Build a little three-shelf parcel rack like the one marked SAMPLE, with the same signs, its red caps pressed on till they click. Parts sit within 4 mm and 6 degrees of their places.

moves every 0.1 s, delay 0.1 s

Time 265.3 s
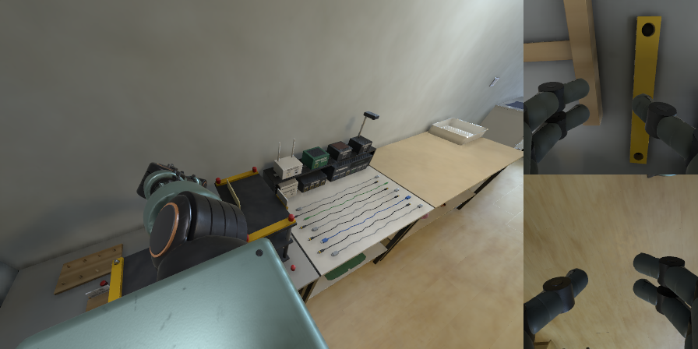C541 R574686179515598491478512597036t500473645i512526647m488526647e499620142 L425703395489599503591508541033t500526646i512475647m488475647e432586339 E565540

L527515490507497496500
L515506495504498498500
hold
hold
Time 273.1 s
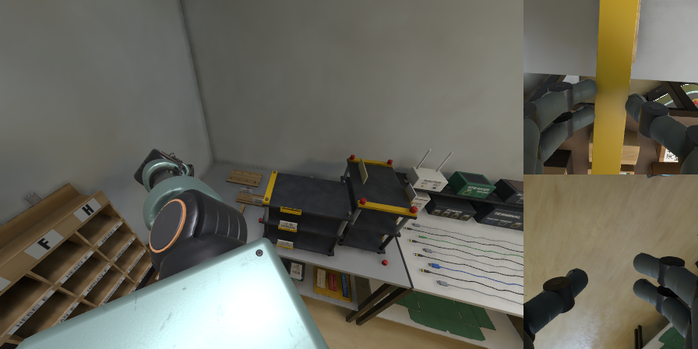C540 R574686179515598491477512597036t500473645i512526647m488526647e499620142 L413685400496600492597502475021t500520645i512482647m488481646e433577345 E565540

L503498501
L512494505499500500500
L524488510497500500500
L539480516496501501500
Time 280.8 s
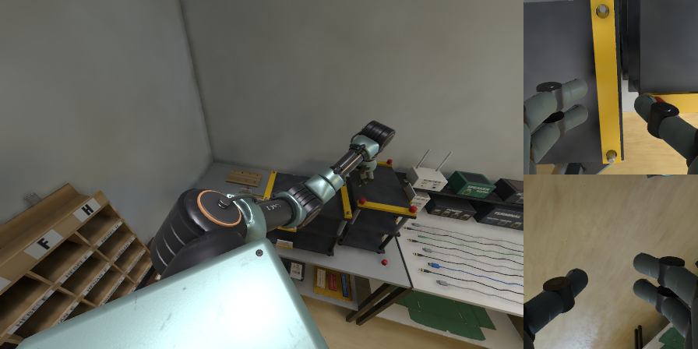C540 R573686179515599491478512597036t500473645i512526647m488526647e498620142 L591622385507598519594500466037t500528646i512473647m488474646e527598333 E565540

L499499499
hold
B501499500
L499499499 B505497501
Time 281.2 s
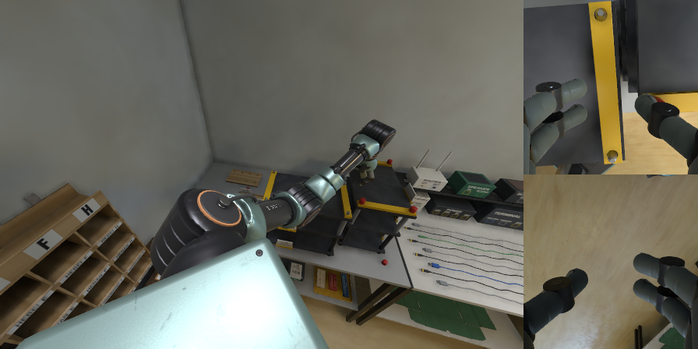C541 R573686179515599491478512597036t500473645i512526647m488526647e498620142 L591622385507598519594500466038t500528646i512473647m488473647e527598333 E565540

B512494502
B518491503
B525488504
B530485505
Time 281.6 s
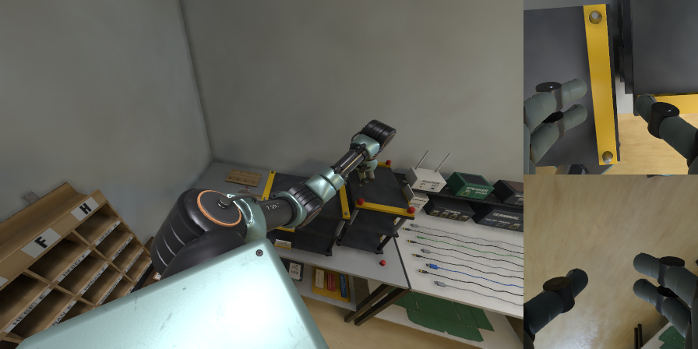C541 R574686179515598491478512597036t500473645i512526647m488526647e501620142 L592622385507598519594500466038t500528646i512473647m488473647e530598333 E565540

B536482505
B541479506
B546477507
B550475508
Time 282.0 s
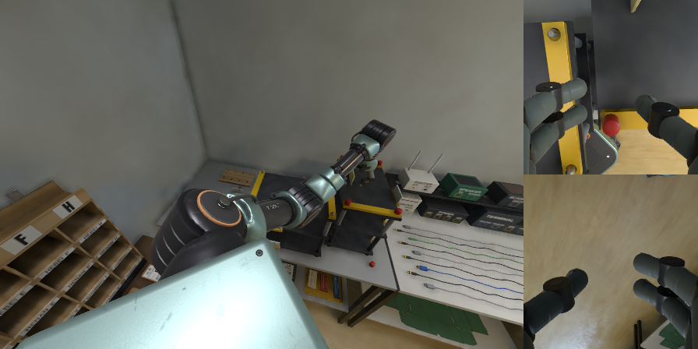C541 R574686179515598491478512597036t500473645i512526647m488526647e502620142 L591622385507598519594500466038t500528646i512473647m488473647e531598333 E565540

B554473508
B556471509
B560470510
B563469510
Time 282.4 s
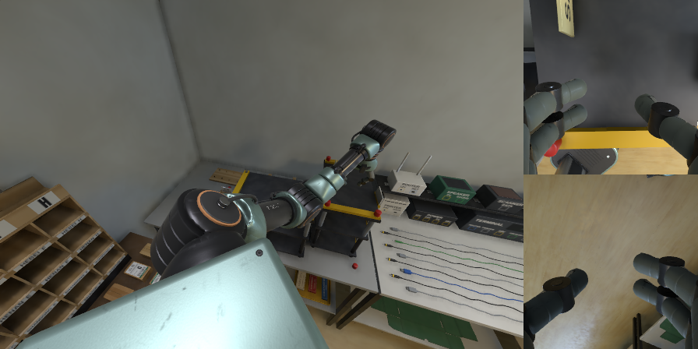C541 R573686179515598491478512597036t500473645i512526647m488526647e502620142 L591622385507598519594500466038t500528646i512473647m488473647e531598333 E565540

B566467510
B566466510
B568466511
B567467511
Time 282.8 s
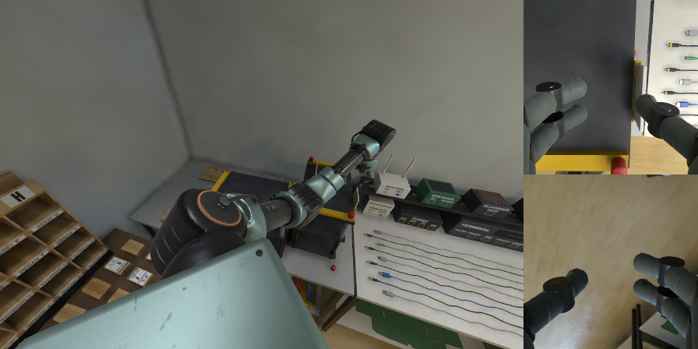C541 R574686179515598491478512597036t500473645i512526647m488526647e503620142 L591622385507598519594500466038t500528646i512473647m488473647e531598333 E565540

B567467510
B567466510
B565468510
B562469510
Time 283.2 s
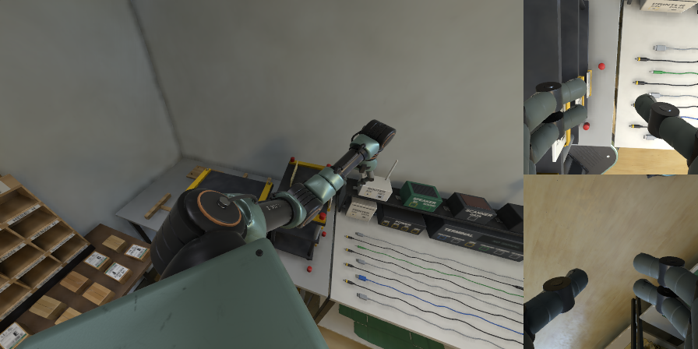C541 R573686179515599491478512597036t500473645i512526647m488526647e501620141 L591622385506598519594500466038t500528646i512473647m488473647e530598333 E565540

B561470510
B556471509
B552473508
B549475507
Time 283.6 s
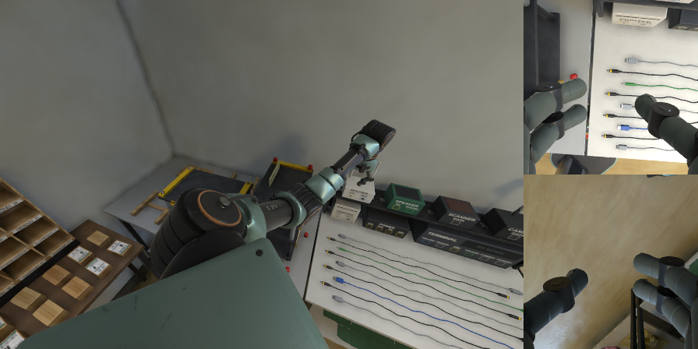C541 R573686179514599491477512597036t500473645i512526647m488526647e500620141 L591622384506598519594501466038t500528646i512473647m488473647e529598333 E565540

B545478507
B540481506
B533483505
B528486504
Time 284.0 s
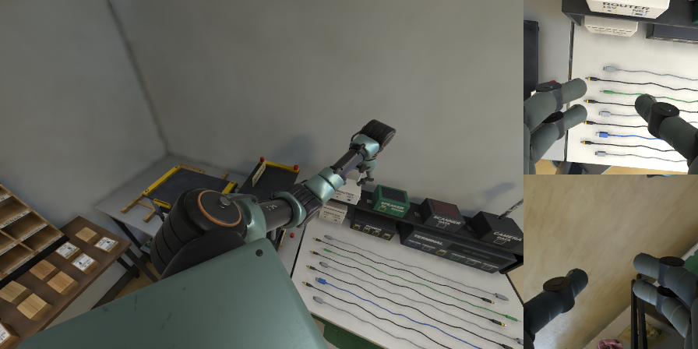C540 R573686179514599491477512597036t500473645i512526647m488526647e498620142 L590622385506598519594501466038t500528646i512473647m488473647e527598333 E565540

B522488504
B516492503
B509495502
hold
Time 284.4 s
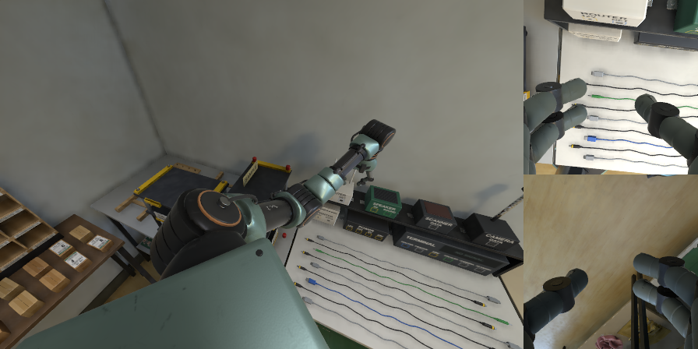C540 R573686179514599491477512597036t500473645i512526647m488526647e497619141 L590622384506598519594501466038t500528646i512473647m488473647e526598333 E565540

R498499500
hold
hold
hold
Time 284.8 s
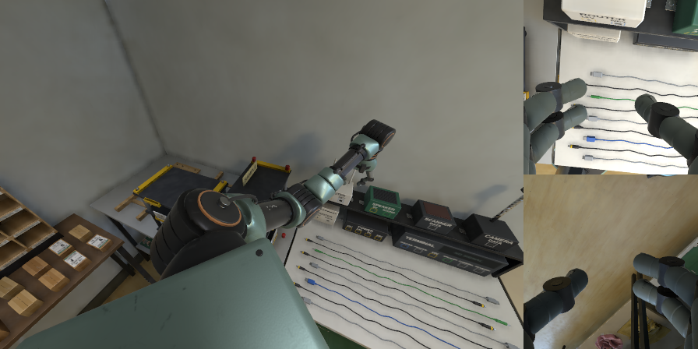C541 R573686179515598491478512597036t500473645i512526647m488526647e498620141 L591622385507598519594500466038t500528646i512473647m488473647e528598333 E565540

hold
hold
hold
hold
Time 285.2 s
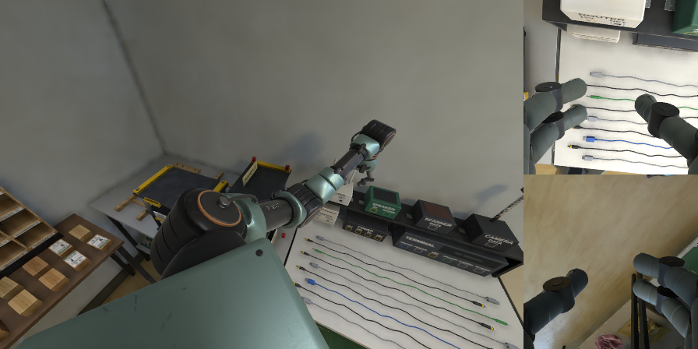C541 R573686179514599491477512597036t500473645i512526647m488526647e497620142 L591622385506598519594500466038t500528646i512473647m488473647e527598333 E565540

hold
L498501498500501500500
L494510495501506502500
L488522490502512503500
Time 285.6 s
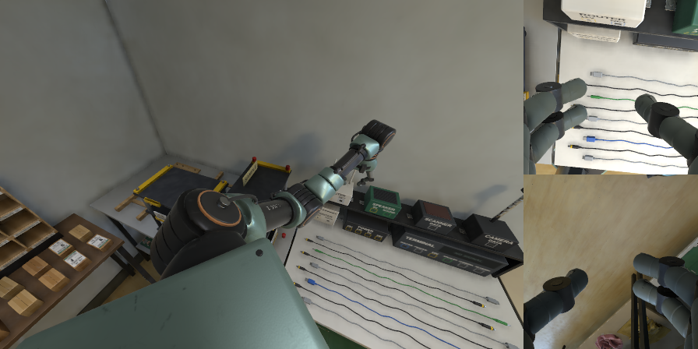C541 R573686179515598491478512597036t500473645i512526647m488526647e498620142 L591623384507598519594501465038t500528646i512473647m488473647e526599333 E565540

L479536483503519506500
L471545476503525508500
L466547472502527510500
L463546471501527511500
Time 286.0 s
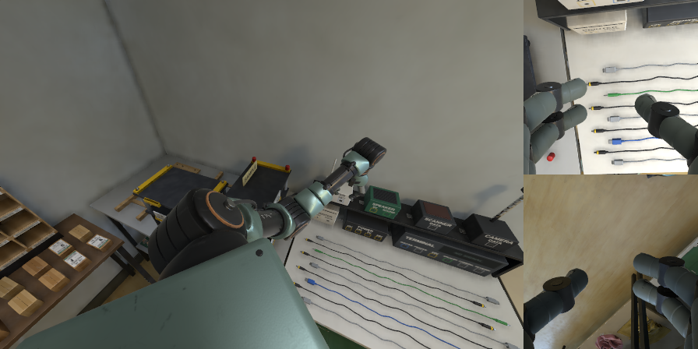C541 R573686179515599491478512597036t500473645i512526647m488526647e498620141 L581639377503598522579511439038t500528646i512473647m488473647e514614326 E565540

L462545472500527512500
L460546474499527513500
L461546481498527514500
L461548487497527515500
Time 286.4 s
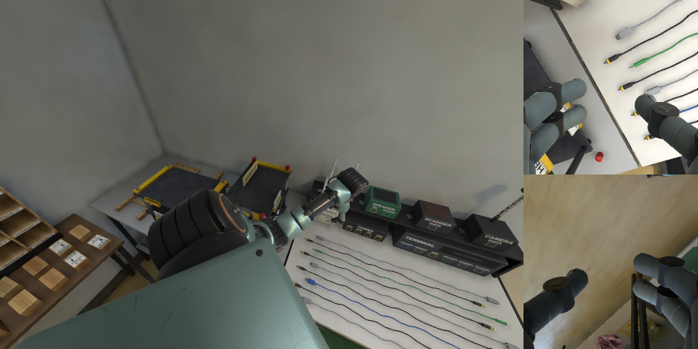C540 R573686179515599491477512597036t500473645i512526647m488526647e498620142 L566658366495597522547522414038t500528646i512473647m488473647e499625319 E565540

L463547494496527515500
L464547500496527514500
L465548505497527514500
L466546510497527514500
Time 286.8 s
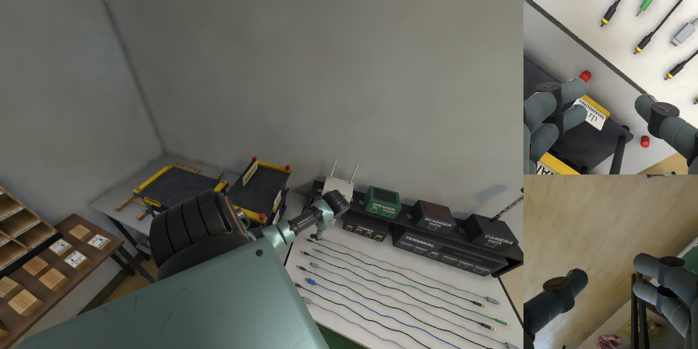C540 R574686179515599491477512597036t500473645i512526647m488526647e498620142 L550679364482596521505523403038t500528646i512473647m488473647e489629315 E565540

L468544516497527513500
L469542522496528513500
L472539529496528512500
L476535534496527510500
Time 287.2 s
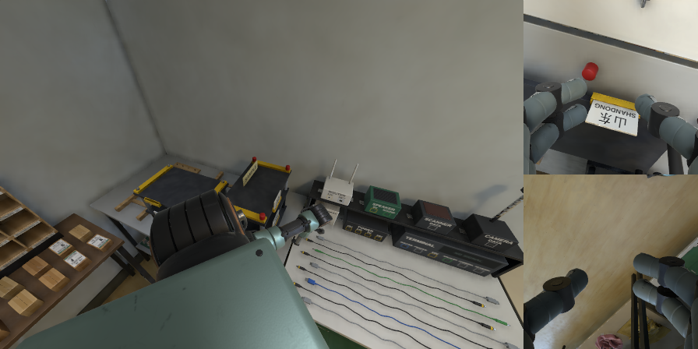C540 R574686179515599491478512597036t500473645i512526647m488526647e498620142 L537697372473593525463514408038t500528646i512473647m488473647e487629316 E565540

L483525531497521507500
L488516523498515505500
L494506512499508502500
hold
